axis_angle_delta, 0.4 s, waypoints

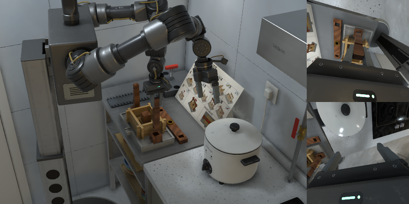R 547 -267 409, 11 -31 -94, 23 -92 33, 110. L 386 -39 248, 0 0 -100, -98 -20 0, 26. Base. Camera 37 -1546 1316, 18 81 -56, 98 -22 0

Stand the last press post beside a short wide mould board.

right position: 0.0 0.1 0.0
left position: -0.1 -0.1 -0.9; rotation: -0.98 -0.12 -0.13 0.2; gripper: 1.4
base: 0.0 0.0 0.0
